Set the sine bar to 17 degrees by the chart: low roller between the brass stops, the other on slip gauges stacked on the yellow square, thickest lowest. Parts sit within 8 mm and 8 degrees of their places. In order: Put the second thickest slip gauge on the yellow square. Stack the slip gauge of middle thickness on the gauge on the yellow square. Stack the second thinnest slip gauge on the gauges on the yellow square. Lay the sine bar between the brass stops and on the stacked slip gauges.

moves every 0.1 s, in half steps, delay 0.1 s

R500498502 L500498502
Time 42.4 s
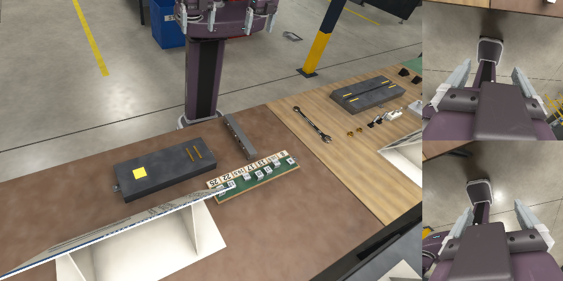C548 R497600477500600501408500462094e488507537 L558604497500600500408500462094e569511556

B501498504
B504493513
B508485525
B512478538
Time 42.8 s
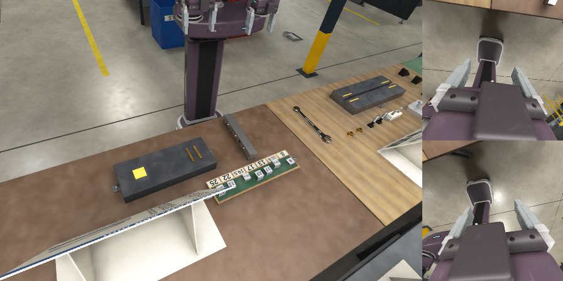C548 R499600475500600500409500459094e488507535 L559604497500600500409500459094e568511555

B516472549
B520467558
B523463566
B524461571
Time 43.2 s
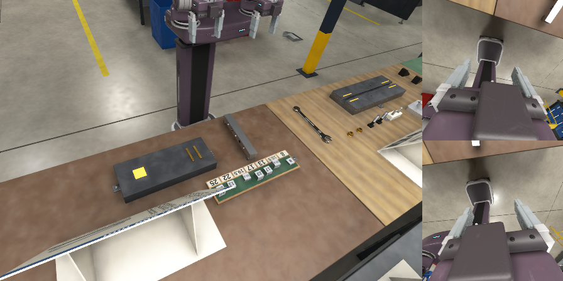C548 R506600460500600501416500445094e486507519 L562604491500600500416500445094e563511551

B525459574
L502500502 B526459575
B525460573
B523462568
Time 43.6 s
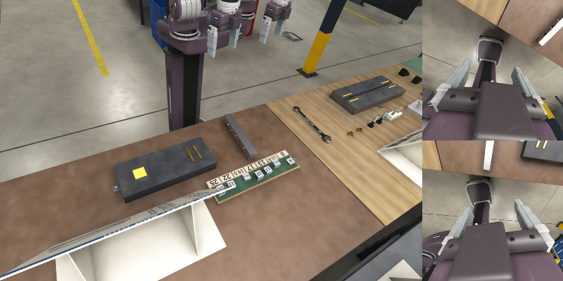C548 R522600441500600501431501428094e489507494 L570604483500600500431500428094e557511542

B521465562
B518470554
B515475544
B511481533
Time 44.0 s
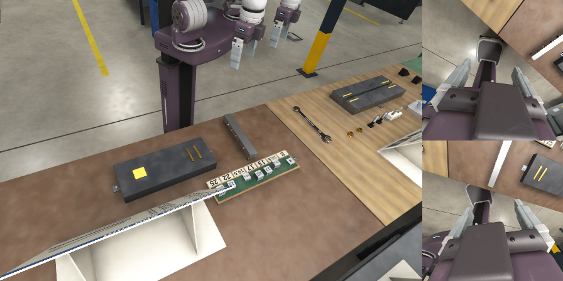C548 R537601428500600501445501416094e496507474 L577604479499600500445500416094e553511534

B506489520
hold
hold
hold
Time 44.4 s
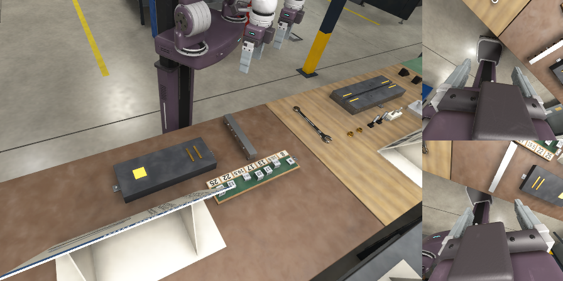C548 R542601425500600501449501414094e499507468 L579604478499600500449500414094e552511532

hold
hold
R507520471500488500460
R513540447500476500460
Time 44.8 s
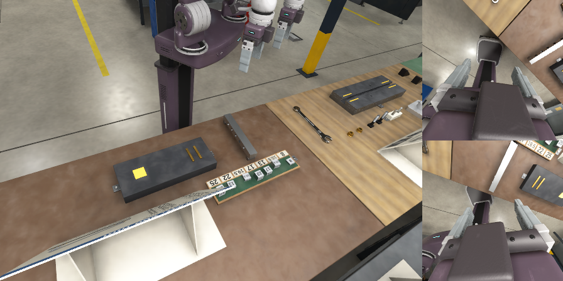C548 R542601425500600501450501413094e499507467 L578604478500600500449500414094e552511531

R518554432498470500460
R521560426498466500485
R521562422498464500500
R521562420498464498500
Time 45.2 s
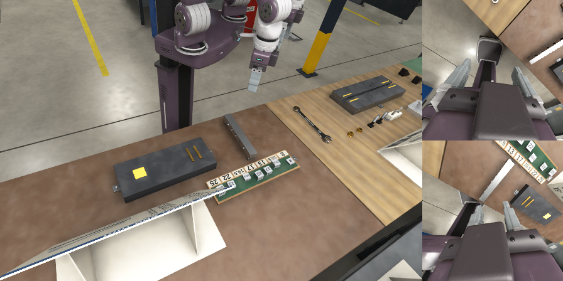C548 R546613409499600501472501404046e509512454 L579604478500600500449500414094e552511532

R521562420498464498500
R521560420496464498500
R519562422496464498500
R519566424498462498500
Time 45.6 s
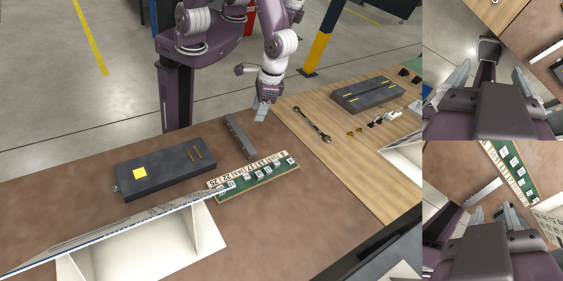C548 R550628392499600501499501400046e519522436 L579604478500600500449500414094e552511532

R519568426498464498500
R520570428496464498500
R518574432496464498500
R517576438496464498500
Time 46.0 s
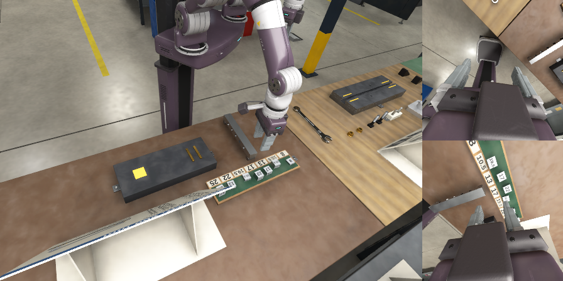C548 R554644375500600502527502404046e526538421 L578604478500600500449500414094e552511532

R514570451496468498500
R511560465498474500500
R504534482498486500500
R502510496
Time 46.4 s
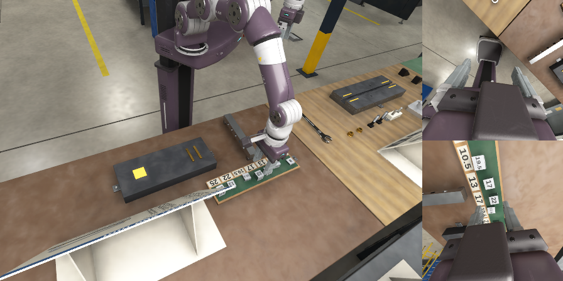C548 R557658365499600502547502412046e530555412 L579604478500600500449500414094e552511532

hold
hold
hold
hold
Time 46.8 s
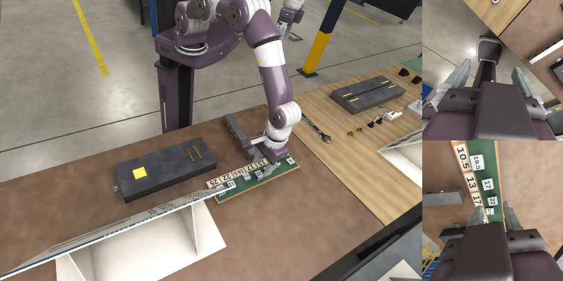C548 R557659365500600501547501412046e530556411 L578604478500600500449500414094e552511532

hold
hold
R498494504
hold
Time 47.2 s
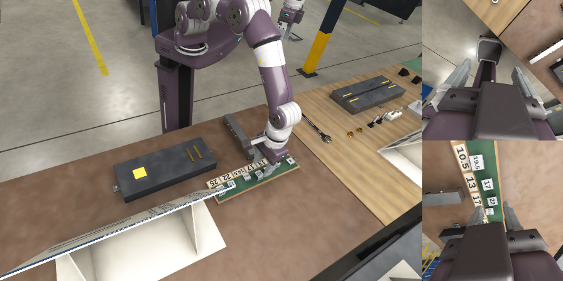C548 R557659365500600500547501412046e530556411 L578604478500600500449500414094e552511532

R500496504
hold
hold
R500528502
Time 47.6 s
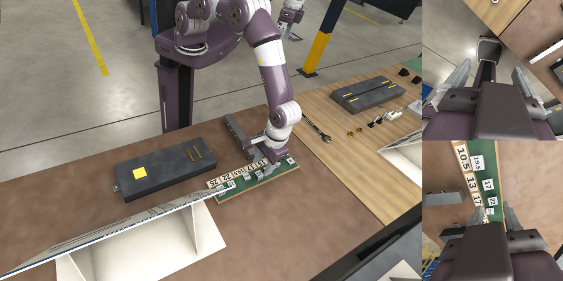C548 R557658365500600500547501412046e530555411 L578604478500600500449500414094e552511532

R500556502
R500560500
R498546502
R498526502
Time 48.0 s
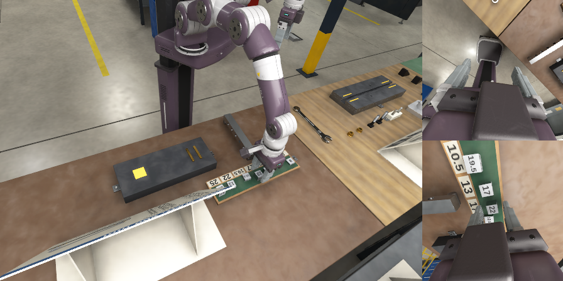C548 R557669365499600501547501412046e531563409 L579604478500600500449500414094e552511532

R498508504
hold
hold
R500498502
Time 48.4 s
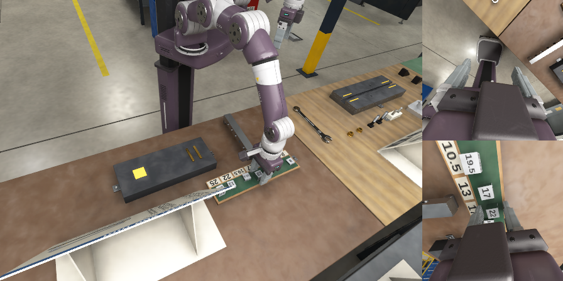C548 R557672365500600500547501412046e531565409 L578604478500600500449500414094e552511532

R500498502500500498460
R500498502500500498460
R498496502498500500472
hold
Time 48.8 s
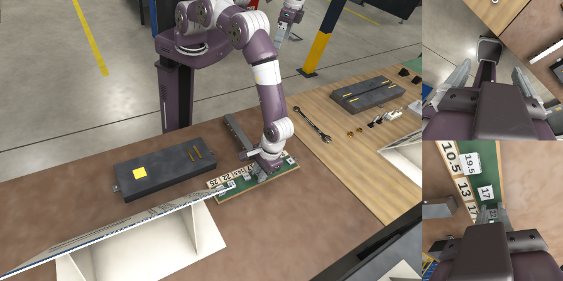C548 R557672365500600500547500412023e531565408 L578604478500600500449500414094e552511532

hold
hold
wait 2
R500474502
R500452504
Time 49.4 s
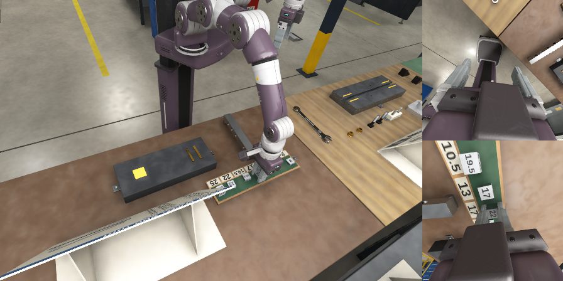C548 R557671365500600500547500412023e531565409 L578604478500600500449500414094e552511532

R498442504
R498446504
R498466502
hold
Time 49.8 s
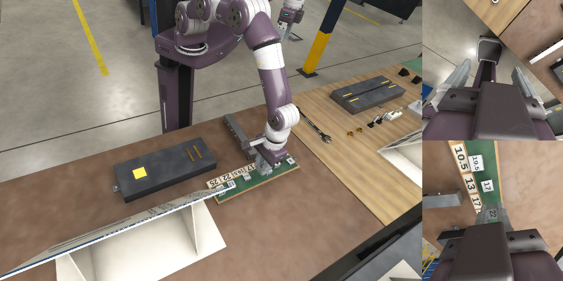C548 R557660365500600499547499412023e530557411 L578604478500600500449500414094e552511532

hold
hold
R466490501
R428484499
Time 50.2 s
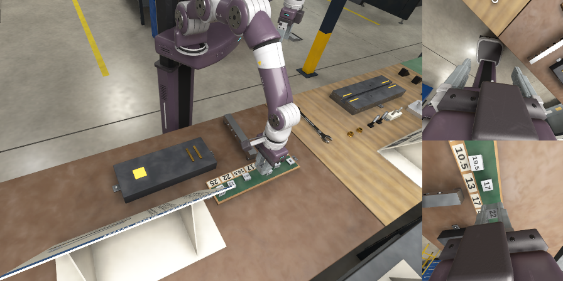C548 R556660365500600500547500412023e530556411 L579604478499600500449500414094e552511532

R405484497
R395486495
R391484496
R391486496
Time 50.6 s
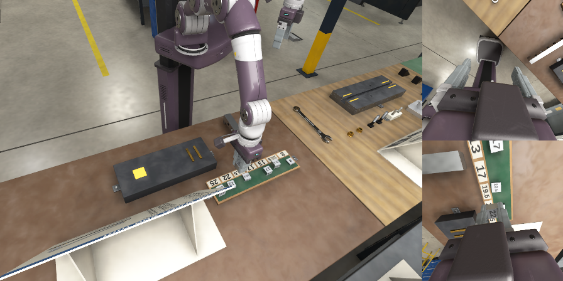C548 R535657364501600500547499412023e519549410 L578604478499600500449500414094e552511532

R391486496e441476489 Le500502498
R391484498
R391486496
R391488496
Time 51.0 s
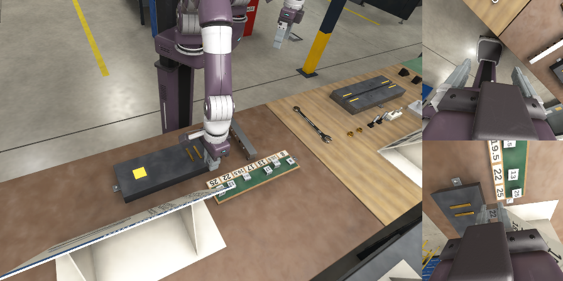C548 R512654363501600500547499412023e505544409 L579604478499600500449500414094e552511532

R391490496
R389492496500502502500
R389492496
R391494496
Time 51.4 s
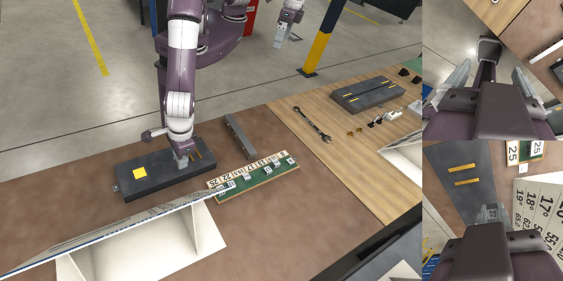C548 R488653361501600500546499411023e491542408 L578604478499600500449500414094e552511532

R391498496500500502500
R393502496
R409508494
R431514496
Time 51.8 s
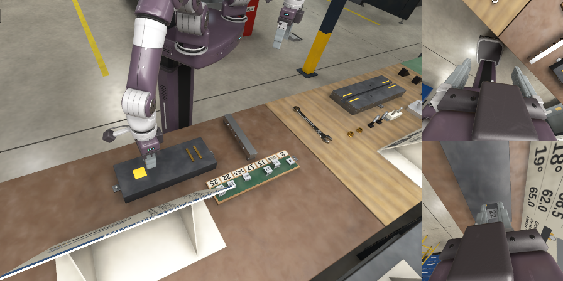C548 R465653360501600500546500411023e478545408 L578604478499600500449500414094e552511532

R462510499
hold
R498498502
hold
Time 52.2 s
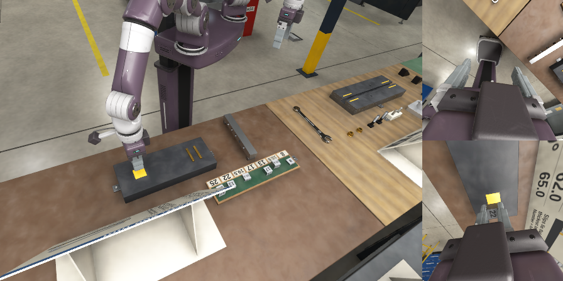C548 R458656360500600500546500411023e472548408 L578604478500600500449500414094e552511532

R500498502
hold
hold
hold
R504516500
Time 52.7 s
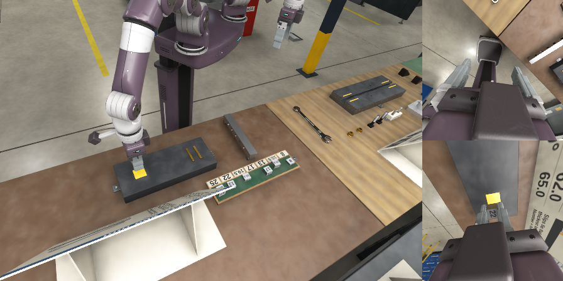C548 R458656360500600500546500411023e472548407 L578604478500600500449500414094e552511532

R506534497
R504538498
R502532500
R500522504
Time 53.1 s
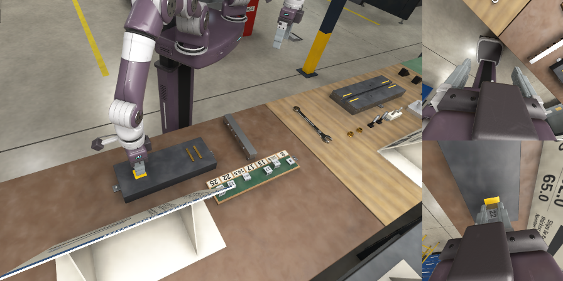C548 R459662359500600500546500411023e472553405 L578604478500600500449500414094e552511532

R500514504
R500506502
hold
hold
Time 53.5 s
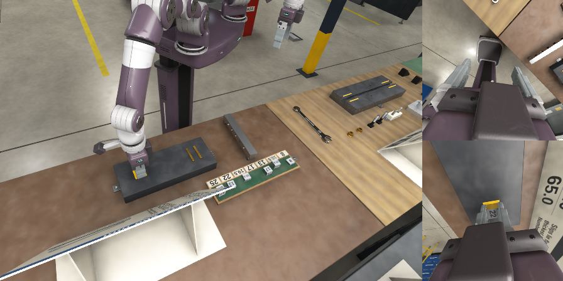C548 R459665359500600500546500411023e472555404 L578604479500600500449500414094e552511532

R500506502500502500523
hold
hold
hold
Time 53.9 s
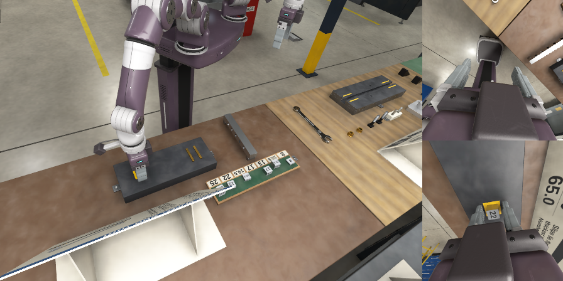C548 R459666359500600500546500411046e472556404 L578604478500600500449500414094e552512532

hold
hold
R509470505
R525442508
R557444513
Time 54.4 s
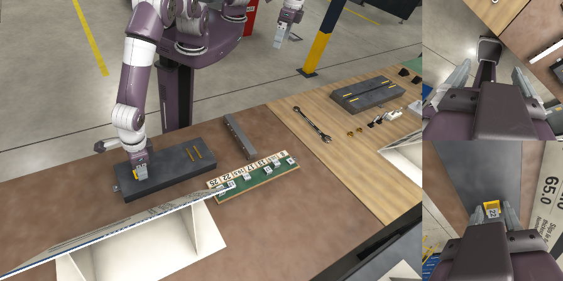C548 R460662359500600500546500411046e473554405 L578604478500600500449500414094e552512532

R590462520
R606478523
R608488520502502500500
R608492520
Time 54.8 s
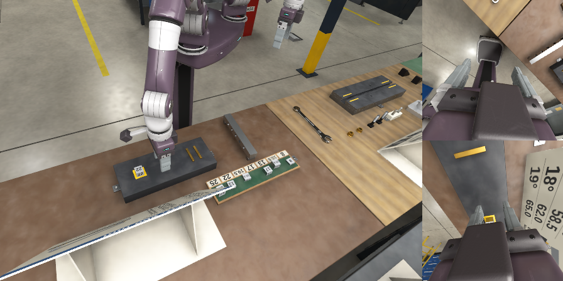C548 R480655363500600500545500411046e483544408 L579604478500600500449500414094e552511532

R608494522
R606496523500500498500
R608496522500502498500
R609498524
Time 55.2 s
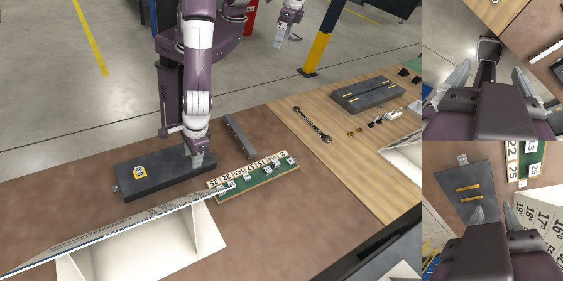C548 R503654367499600500544500410046e497541410 L578604478500600500449500414094e552511532

R608498522
R608500522
R609500524500502498500
R608500522
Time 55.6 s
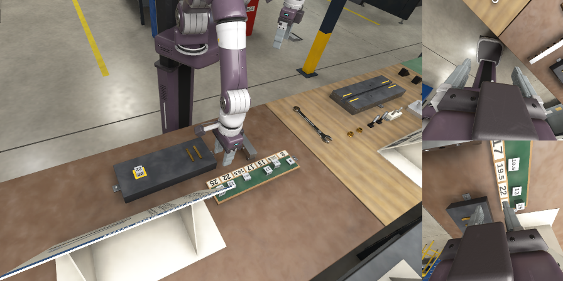C548 R527655371499600500544501410046e512542412 L579604478500600500449500414094e552511532

R608498522
R606500523
R608502522500502498500
R608506522
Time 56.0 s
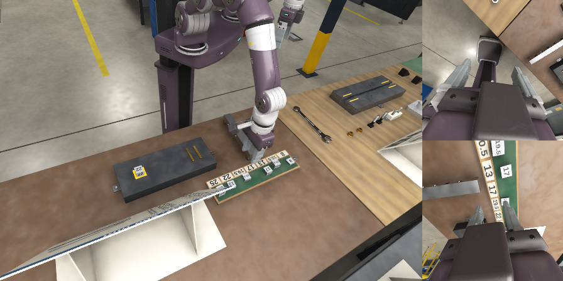C548 R551655375499600500543501410046e525545416 L579604478500600500449500414094e552511532

R604508521
R590516520
R570520516
R537514509
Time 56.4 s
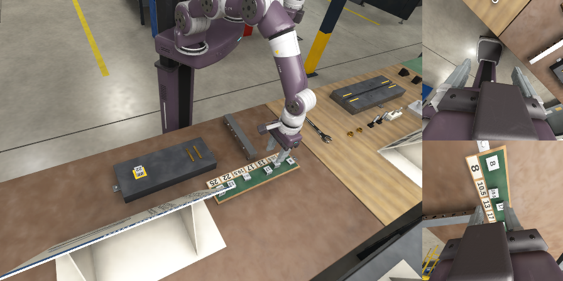C548 R572658379499600500542501409046e538552418 L579604478500600500449500414094e552511532

R512502505
hold
hold
R498498502
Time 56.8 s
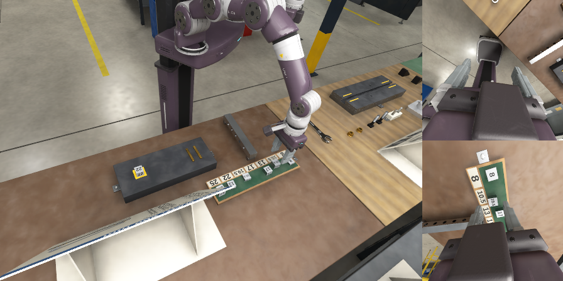C548 R575660379500600500542500409046e540555419 L578604478500600500449500414094e552511532

hold
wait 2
R498526500500502500500
R498554500500504498500
R500556500
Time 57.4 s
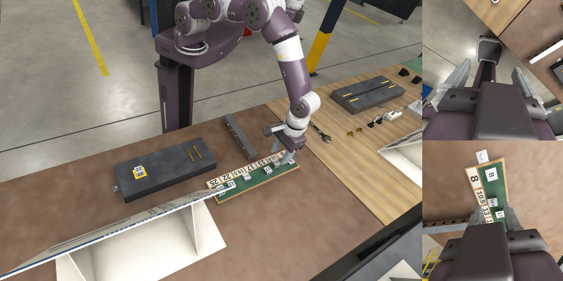C548 R575662379500600500542500409046e541557418 L578604478500600500449500414094e552511532

R500544500
R500526502
R498508504
hold
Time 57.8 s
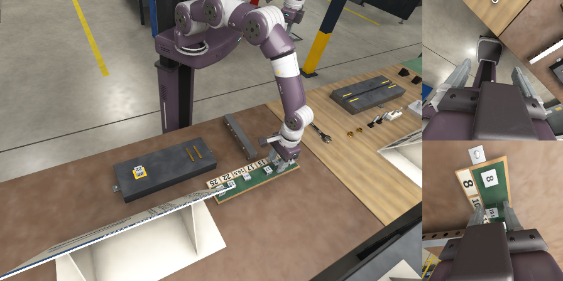C548 R575672379500600501541500409046e542565416 L579604478500600500449500414094e552511532

hold
hold
R500498502500500500460
R500498502500500500460
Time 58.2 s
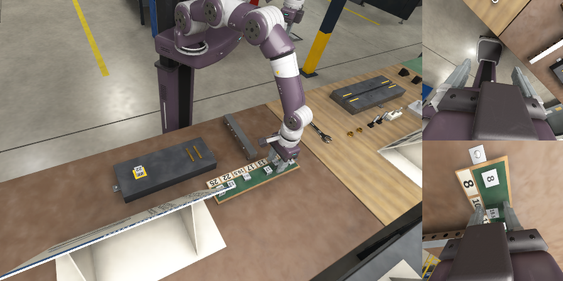C548 R575672379500600500541500409046e542565416 L578604478500600500449500414094e552511532

R498498502500500500460
R498496502498500500477
hold
hold
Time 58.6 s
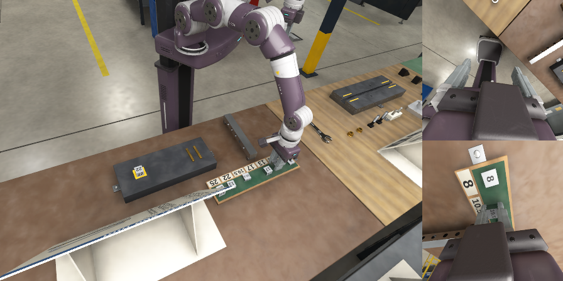C548 R574672379500600500541500409023e542565416 L579604478500600500449500414094e552511532

R500498502
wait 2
R498474502
R498450502
R498442504
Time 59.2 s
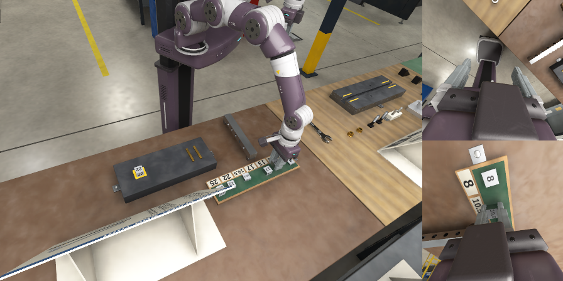C548 R575671379500600500541499409023e542563417 L579604478499600500449500414094e552511532

R498448504
R498468504
R498488502
hold
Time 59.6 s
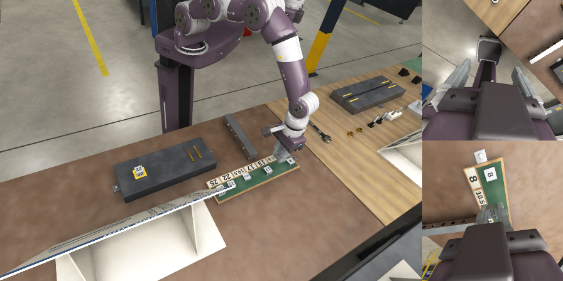C548 R574661379500600500541499409023e540556419 L578604478500600500449500414094e552511532

R500498502
R494496503
R466490497500500500500
R433484492 L498498504
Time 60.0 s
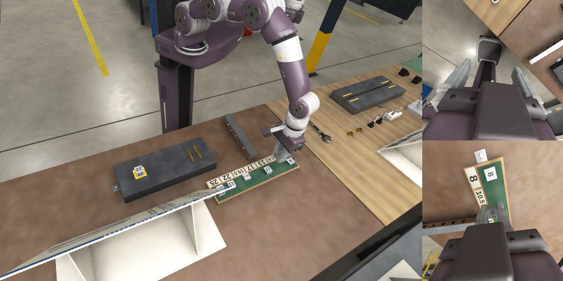C548 R574661379500600500541500409023e540556419 L579604478499600500449500414094e552511532

R411484488
R398484485500498502500
R396486483
R394488483
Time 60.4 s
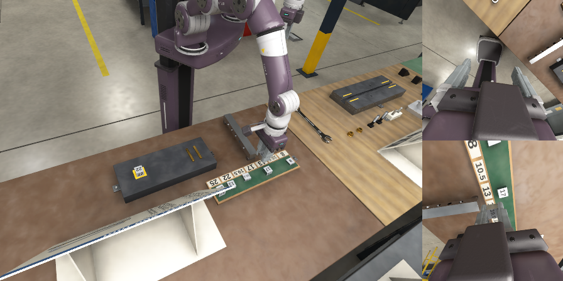C548 R556658376501600500541499409023e530548416 L578604478499600500449500414094e552511532

R394488483500498502500
R394488483
R394488483
R392488484500498502500
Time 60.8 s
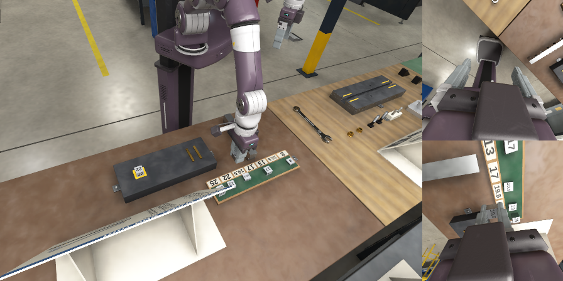C548 R533656372501600500542500409023e517543413 L578604478499600500449500414094e552511532

R394488483
R394490485
R392490484500498502500
R392490484
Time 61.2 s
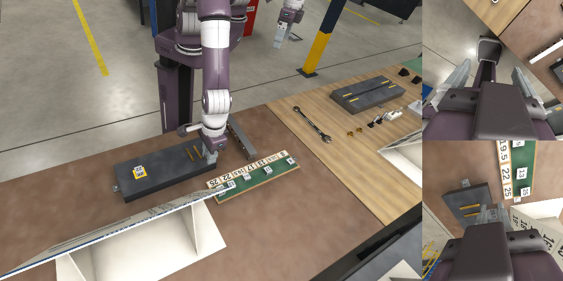C548 R510654368501600500543500410023e503541411 L578604478499600500449500414094e552511532

R394492483
R394492483
R392494484500498502500
R392496482
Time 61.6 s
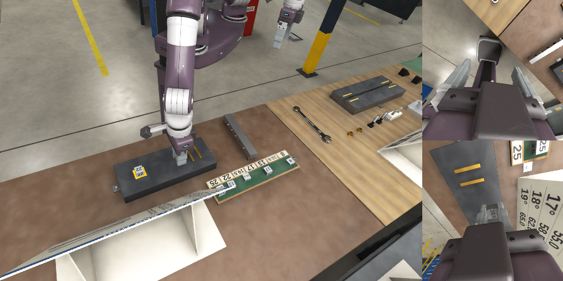C548 R487653364501600501544500410023e489541410 L578604478499600500449500414094e552511532

R396498483498498502500
R404504485
R429518488
R455532494
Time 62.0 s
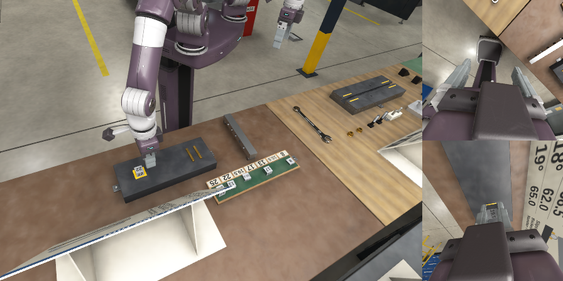C548 R465653360501600500545500411023e476545409 L578604478499600500449500414094e552511532

R478534498
R494526501
R500514502
hold
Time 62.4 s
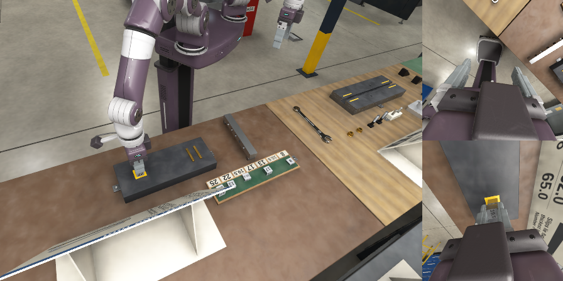C548 R458660359500600500545500411023e473552406 L578604478500600500449500414094e552511532

hold
hold
R500502502502498500523
hold
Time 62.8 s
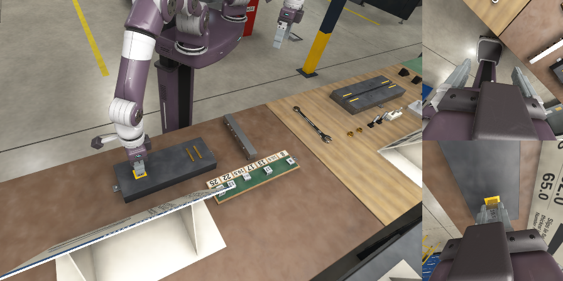C548 R458660359500600500545500411023e472552406 L578604478500600500449500414094e552511532

hold
hold
hold
hold
R508468503
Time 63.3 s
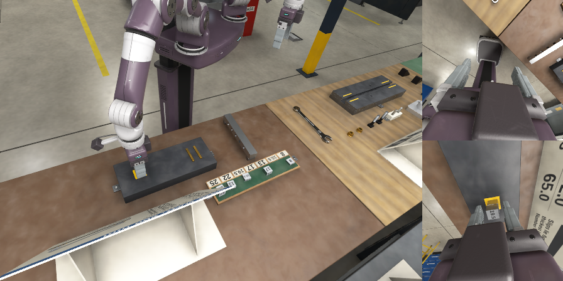C548 R458661359500600501546501411046e472552406 L578604478500600500449500414094e552511532

R523444506
R555450509
R583470513500500500500
R598484513
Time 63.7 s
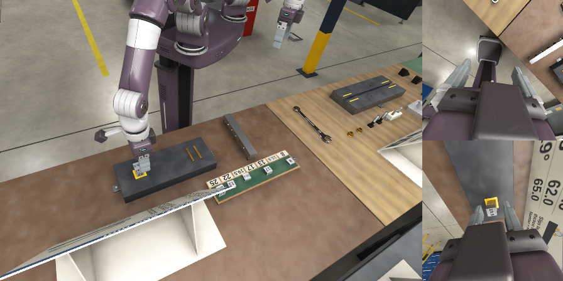C548 R464653360500600500546500411046e477545409 L578604478500600500449500414094e552511532

R602492515
R602496515500498498500
R602498515500498498500e556488499 Le500502500
R602498515
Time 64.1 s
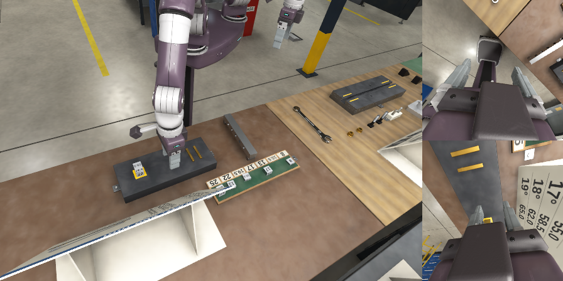C548 R486651362499600500546500411046e489541410 L578604478500600500449500414094e552511532

R600502515
R602504513
R602504513500498498500
R602504515
